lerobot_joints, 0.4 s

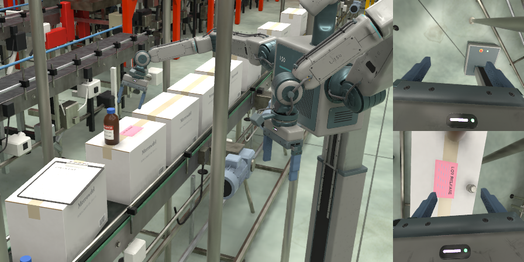R joints -12 85 75 100 -60 -77, 488 -744 382, 34 9 -94, 80 -55 24, 88. L joints -16 145 122 133 -50 23, 449 377 583, 0 0 -100, 0 -100 0, 110. Torso joints 796. Camera 1171 1369 1178, -40 -83 -39, -90 42 3
{"right_j1.pos": -12.1, "right_j2.pos": 85.4, "right_j3.pos": 75.0, "right_j4.pos": 100.5, "right_j5.pos": -59.8, "right_j6.pos": -77.2, "right_grip.pos": 80, "left_j1.pos": -15.8, "left_j2.pos": 144.6, "left_j3.pos": 121.6, "left_j4.pos": 133.3, "left_j5.pos": -50.0, "left_j6.pos": 23.3, "left_grip.pos": 100, "t1.pos": 796.0}

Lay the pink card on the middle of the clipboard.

{"right_j1.pos": 2.9, "right_j2.pos": 71.5, "right_j3.pos": 68.3, "right_j4.pos": 88.9, "right_j5.pos": -76.3, "right_j6.pos": -69.8, "right_grip.pos": 80, "left_j1.pos": -15.9, "left_j2.pos": 144.6, "left_j3.pos": 121.5, "left_j4.pos": 133.2, "left_j5.pos": -49.9, "left_j6.pos": 23.4, "left_grip.pos": 100, "t1.pos": 796.3}
